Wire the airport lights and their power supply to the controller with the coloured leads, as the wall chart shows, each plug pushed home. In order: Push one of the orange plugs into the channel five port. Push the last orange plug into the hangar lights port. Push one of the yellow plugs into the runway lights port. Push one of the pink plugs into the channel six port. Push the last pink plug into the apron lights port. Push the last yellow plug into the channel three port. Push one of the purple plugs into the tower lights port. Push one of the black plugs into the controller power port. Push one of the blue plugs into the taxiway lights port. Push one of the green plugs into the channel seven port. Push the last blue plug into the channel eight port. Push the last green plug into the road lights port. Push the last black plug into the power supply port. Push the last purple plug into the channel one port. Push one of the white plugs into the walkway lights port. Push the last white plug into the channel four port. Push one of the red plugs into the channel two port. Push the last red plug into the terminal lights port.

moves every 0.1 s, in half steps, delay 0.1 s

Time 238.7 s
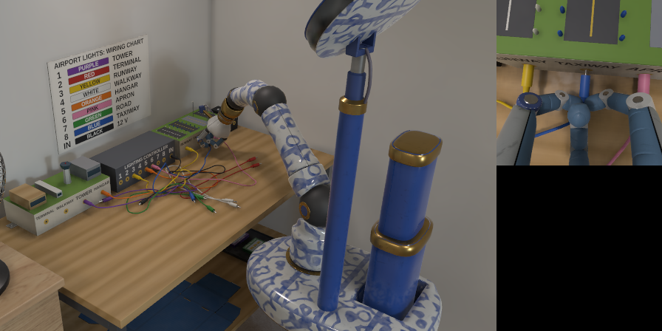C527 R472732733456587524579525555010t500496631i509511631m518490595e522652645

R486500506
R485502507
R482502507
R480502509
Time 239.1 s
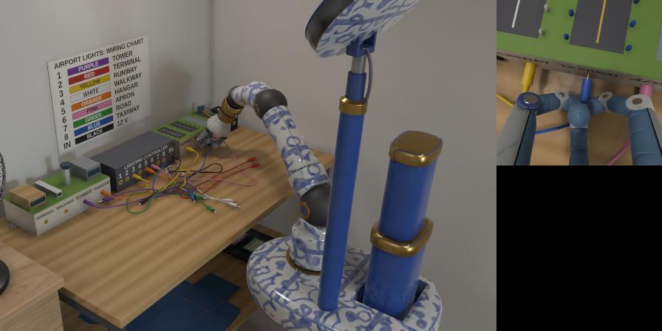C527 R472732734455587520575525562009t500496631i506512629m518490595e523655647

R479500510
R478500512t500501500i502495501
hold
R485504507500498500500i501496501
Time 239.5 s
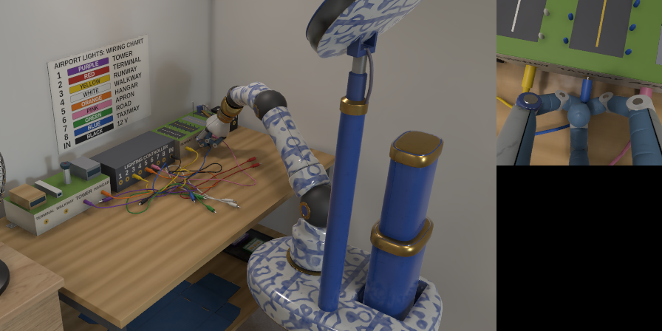C527 R470732735454587520575525562009t500496630i506512629m518490595e522656648

R490502504
R494502503
R497502500
R501502499
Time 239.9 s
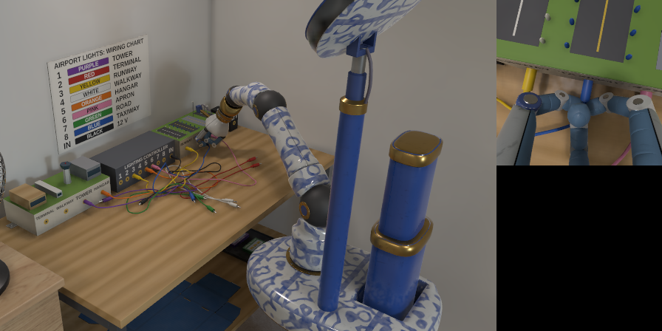C527 R470732735454587520574525562010t500496630i506513629m518490595e523656648

R504502496
R506502494
R504502496
Ri498497499
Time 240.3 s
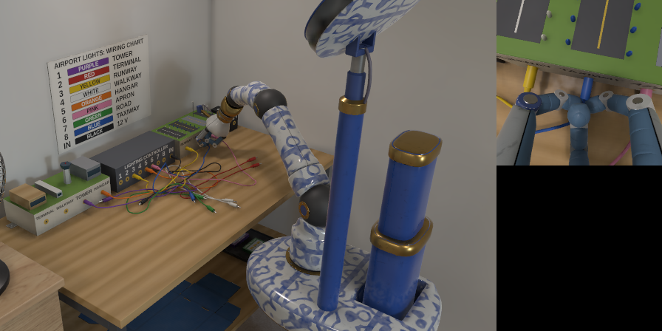C527 R471732734454587520574525562010t500495631i508511631m518490595e523655647

hold
hold
Rt500492501i501496502m482510529
R503498497t500484501i506499502m470518533
R517482486t500483501i507498502m470518532
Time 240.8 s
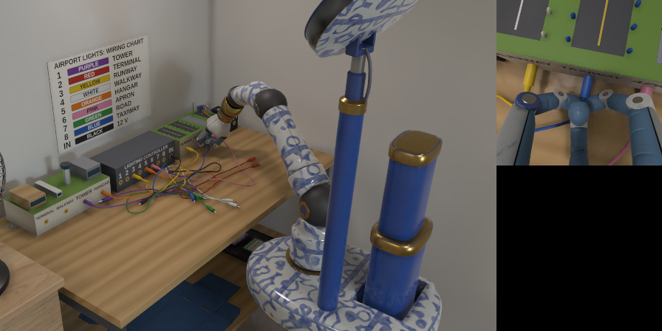C527 R472732734454587520574525562008t500492632i509510632m513492608e523655647

R532462470499498499500t500492500i508498501m476514517
R543446444494490492500t500499500i506496500m483509510
R545442421488482483500t500503500i501499500m494503504
R544446400485472475500m499500500
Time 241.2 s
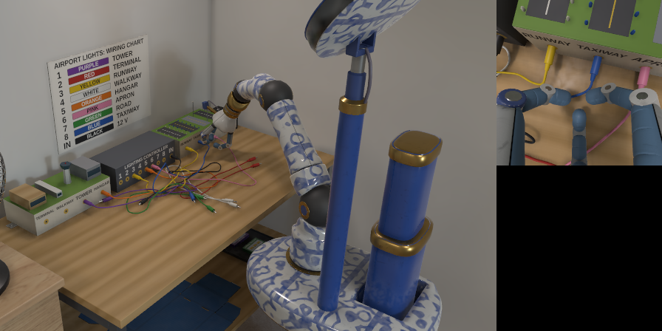C527 R478724726456589516572524565023t500481632i518507633m483510633e526646642

R536452388485464469500i498502499
R521458381488458469500m502499499
R502464377491452472500
R480472377494448477500i499500500
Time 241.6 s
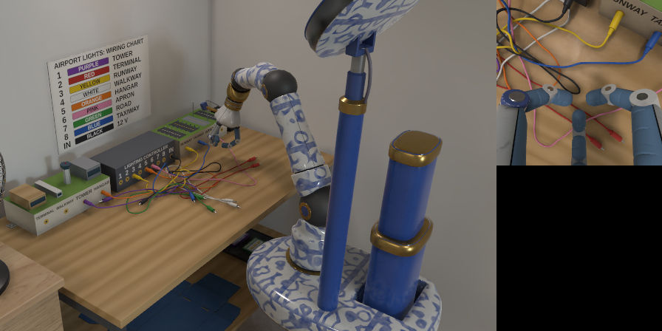C527 R484715702472596500557517580020t500482633i516509632m484509633e528635629

R460480380495446485500
R446486384497444489500
R440488386500444492500
R433492388500444494500
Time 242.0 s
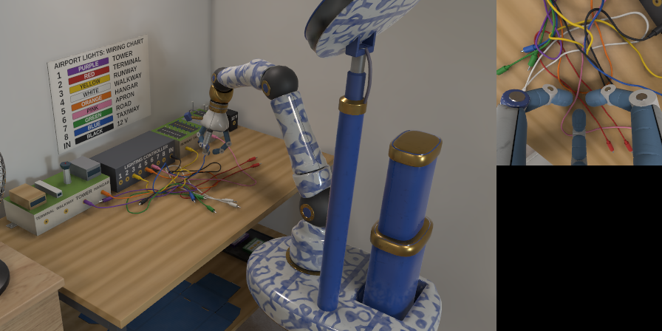C527 R476711677484598490524513596019t500482633i515509632m484509633e527628617

R429496392499444496500
R421508401499444499500
R409518410497444503500
R403530422494446506500
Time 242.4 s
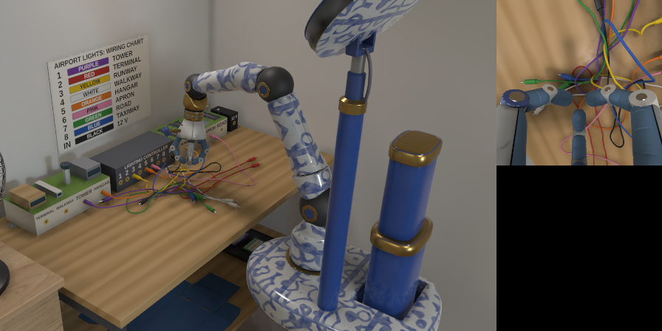C527 R461711656491599486485513598019t500482633i515509632m484509633e523626610

R400538437492448506500
R407544461490456507500
R418548484489466509500
R438544507489478509500
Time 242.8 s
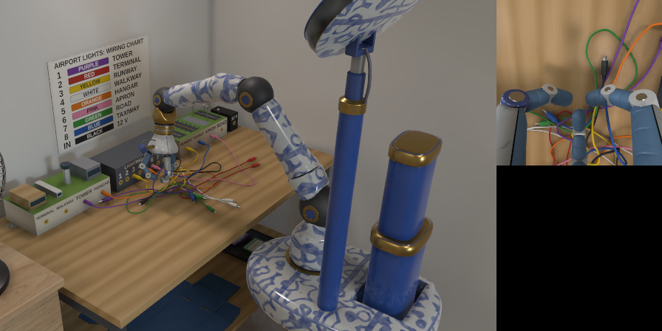C527 R441719644494597478452517586019t500482633i515509632m485509633e511635613

R458538518492486506500
R479522516496494504500
hold
hold
